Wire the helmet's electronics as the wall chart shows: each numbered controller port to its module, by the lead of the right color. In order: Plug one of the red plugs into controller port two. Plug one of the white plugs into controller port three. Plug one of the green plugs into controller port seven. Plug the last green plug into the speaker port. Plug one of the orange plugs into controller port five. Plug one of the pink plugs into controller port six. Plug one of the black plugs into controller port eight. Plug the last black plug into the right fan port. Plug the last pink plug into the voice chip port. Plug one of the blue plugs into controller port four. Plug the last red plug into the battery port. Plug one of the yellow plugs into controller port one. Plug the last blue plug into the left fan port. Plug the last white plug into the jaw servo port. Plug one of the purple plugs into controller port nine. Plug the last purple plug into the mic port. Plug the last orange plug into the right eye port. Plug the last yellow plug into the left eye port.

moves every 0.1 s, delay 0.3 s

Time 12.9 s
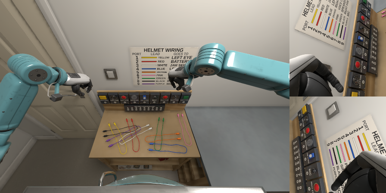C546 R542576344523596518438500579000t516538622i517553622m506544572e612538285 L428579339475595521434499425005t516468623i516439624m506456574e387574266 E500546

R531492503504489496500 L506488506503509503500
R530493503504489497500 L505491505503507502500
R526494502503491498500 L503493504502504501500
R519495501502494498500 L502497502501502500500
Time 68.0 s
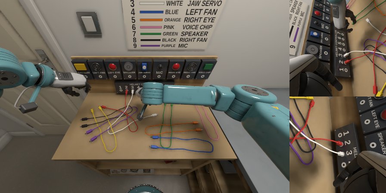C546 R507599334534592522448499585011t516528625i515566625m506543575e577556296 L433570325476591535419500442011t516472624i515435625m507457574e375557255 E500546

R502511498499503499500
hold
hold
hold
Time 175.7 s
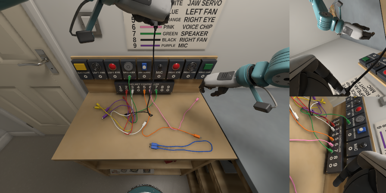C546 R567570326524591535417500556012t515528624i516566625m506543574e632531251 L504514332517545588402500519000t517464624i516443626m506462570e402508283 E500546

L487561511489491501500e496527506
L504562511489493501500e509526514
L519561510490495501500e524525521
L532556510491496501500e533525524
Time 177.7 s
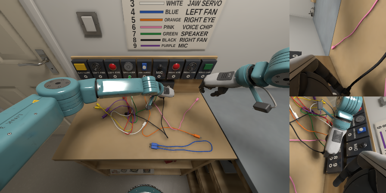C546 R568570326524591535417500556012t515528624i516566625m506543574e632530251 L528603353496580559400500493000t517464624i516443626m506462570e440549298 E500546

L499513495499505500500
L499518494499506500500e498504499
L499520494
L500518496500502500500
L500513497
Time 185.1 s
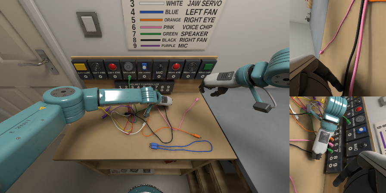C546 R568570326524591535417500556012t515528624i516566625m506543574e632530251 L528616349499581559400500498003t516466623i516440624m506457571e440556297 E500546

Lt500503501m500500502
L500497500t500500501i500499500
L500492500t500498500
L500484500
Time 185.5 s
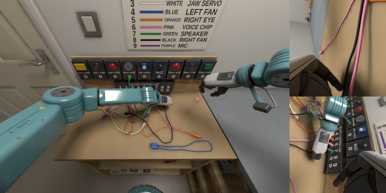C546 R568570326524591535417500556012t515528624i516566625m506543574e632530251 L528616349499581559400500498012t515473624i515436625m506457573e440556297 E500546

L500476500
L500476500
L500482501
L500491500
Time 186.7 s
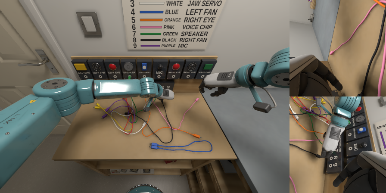C546 R568570326524591535417500556012t515528624i516566625m506543574e632531251 L528606353498581559400500496011t515472624i515435625m506457575e439550298 E500546

L499515500
L500514500
L500512500
L500509500
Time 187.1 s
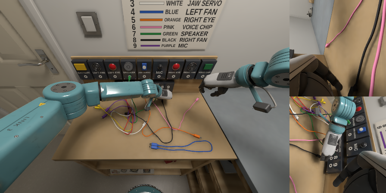C546 R568570326524591535417500556012t515528624i516566625m506543574e632530251 L528612356497581559400500495011t515472624i515435625m506457575e443553298 E500546

hold
hold
L500501500t501500500
hold
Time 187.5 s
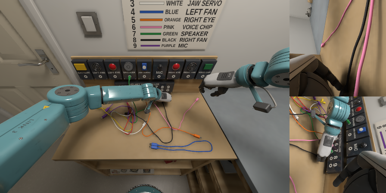C546 R568570326524591535417500556012t515528624i516566625m506543574e632530251 L528616356497581559400500495011t514472624i515435625m506457575e443555297 E500546

Lt501497500i500502500
Lt501495500i500504500
hold
Lt501494500i501505500
Lt501495500i501505500
Lt501495500i501505500
Lt500495500i500506500
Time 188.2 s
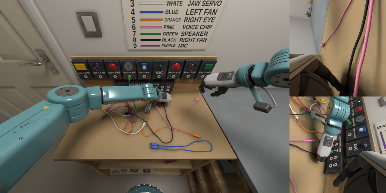C546 R568570326524591535417500556012t515528624i516566625m506543574e632531251 L528616355497581559400500495006t514468625i515438625m506457575e443555297 E500546

Lt500499499i500503499
Lt501489496i502512496m500500498
Lt502479491i504522490m500500497
Lt504472487i506528486m500500497
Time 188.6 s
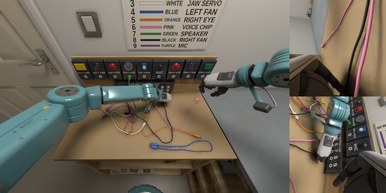C546 R568570326524591535417500556012t515528624i516566625m506543574e632531251 L528616355497581559400500495001t515464625i515440627m506457575e443555297 E500546

Lm500500497
Lm500500497
Lt503474488m500500497
Lm500500497
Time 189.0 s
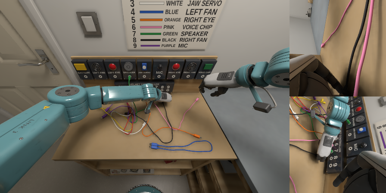C546 R568570326524591535417500556012t515528624i516566625m506543574e632530251 L528616355497581559400500495000t515462624i516442625m506457571e443555297 E500546

Lm499505499
hold
Lm499504501
Lm500503502
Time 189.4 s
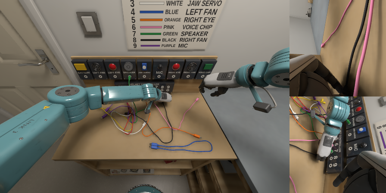C546 R568570326524591535417500556012t515528624i516566625m506543574e632530251 L528616355497581559400500495000t515462624i516442625m506459568e443555297 E500546

Lm500503503
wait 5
L499493500
L499484500
L500473501
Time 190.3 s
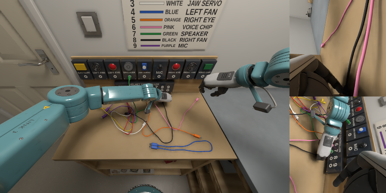C546 R568570326524591535417500556012t515528624i516566625m506543574e632530251 L528616355497581559400500495000t515462624i516442625m506464572e443555297 E500546

L500468500
L501472500
L500482500
L500492500
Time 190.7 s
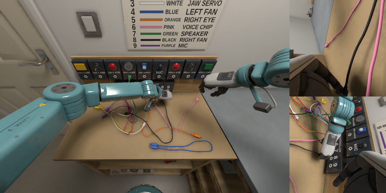C546 R568570326524591535417500556012t515528624i516566625m506543574e632530251 L528606355497581559400500495000t515462624i516442625m506464572e441550298 E500546

L500497500
hold
hold
hold
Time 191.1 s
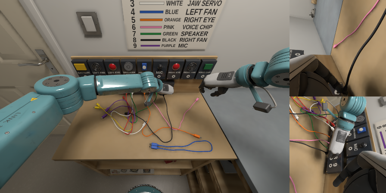C546 R568570326524591535417500556012t515528624i516566625m506543574e632530251 L528601355497581559400500495000t515462624i516442625m506464572e441547299 E500546

hold
L500498492
L501497485e494497501
L501500486500499500500e496499500
L501506493
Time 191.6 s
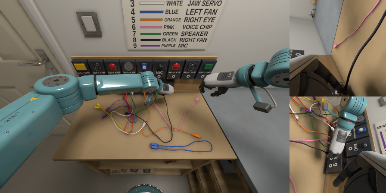C546 R568570326524591535417500556012t515528624i516566625m506543574e632530251 L528601354497581559400500495000t515462624i516442625m506464572e440547299 E500546

L501508502
L500508508
L500505506
L500502502
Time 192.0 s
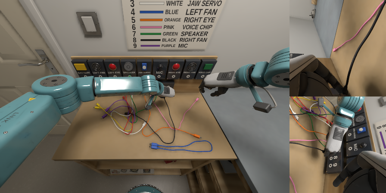C546 R568570326524591535417500556012t515528624i516566625m506543574e632531251 L528602351497581559400500494000t515462624i516442625m506464572e439548299 E500546

hold
hold
L499502509
L498504516
L499504517
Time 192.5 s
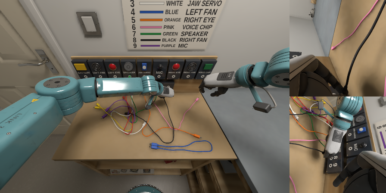C546 R568570326524591535417500556012t515528624i516566625m506543574e632530251 L528603353497581559400500494000t515462624i516442625m506464572e440548299 E500546

L500502515500501500500
L500500512
L499499510
L499500509
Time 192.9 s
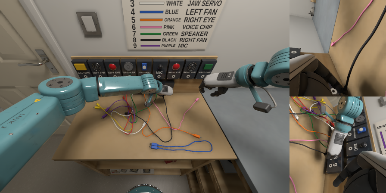C546 R568570326524591535417500556012t515528624i516566625m506543574e632530251 L528605359497581558400500494000t515462624i516442625m506464572e443549298 E500546

L498500508
L498500506
L497500505
hold
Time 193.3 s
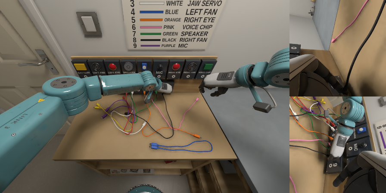C546 R568570326524591535417500556012t515528624i516566625m506543574e632530251 L528605362497581558400500495000t515462624i516442625m506464572e445548298 E500546

hold
L496501505500501500500
L495501506500503500500
hold
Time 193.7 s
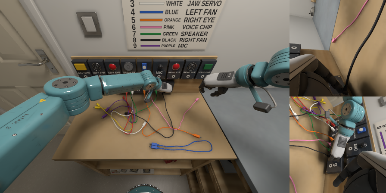C546 R567570326524591535417500556012t515528624i516566625m506543574e632531252 L528605363498581558400500496000t515462624i516442625m506464572e446549299 E500546

hold
hold
L497501506
L496501506501500501500
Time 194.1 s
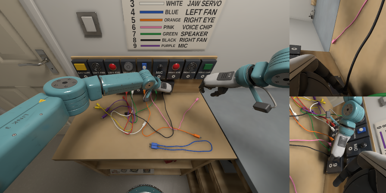C546 R568570326524591535417500556012t515528624i516566625m506543574e632531252 L527605363500581558400501499000t515462624i516442625m506464572e445549299 E500546

L494501508501501501500
L493501510501502500500
L493500511
L494500510
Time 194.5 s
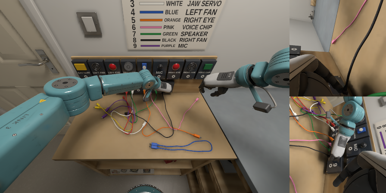C546 R568570326524591535417500556012t515528624i516566625m506543574e632531252 L527605364500581558400500500000t515462624i516442625m506464572e445549299 E500546

L496500510
hold
L497502509501497501500
L498503509501496501500e505496500
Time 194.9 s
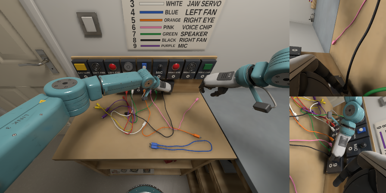C546 R568570326524591535417500556012t515528624i516566625m506543574e632531252 L527604365502581558400501502000t517462624i516442625m506464572e446549299 E500546

L496504508501496501500
L495504506500498500500
L494504505500501500500
L494503504
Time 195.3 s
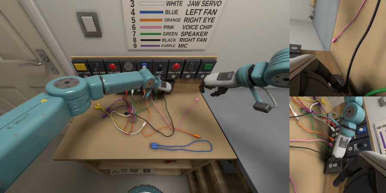C546 R567570326524591535417500556012t515528624i516566625m506543574e632531252 L528605365500581558400500499000t518462624i516442625m506464572e447548299 E500546

L497502501500499501500
L500501498500496501500
L500501498
L500501498500498500500
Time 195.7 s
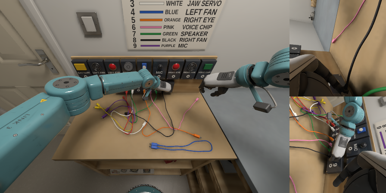C546 R567570326524591535417500556012t515528624i516566625m506543574e632530251 L527605365501581558400501500000t517462624i516441625m506464572e446548299 E500546

hold
hold
Lt502480492i504521491
Lt500493498i501507498
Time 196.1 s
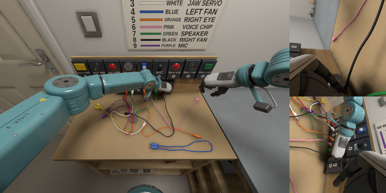C546 R568570326524591535417500556012t515528624i516566625m506543574e632530251 L528605364498581559400500497000t516462624i516441625m506464572e446548298 E500546

Lt500501500i500499500
Lt500501500i499499500
Lt500502500i499499500
Li500499500
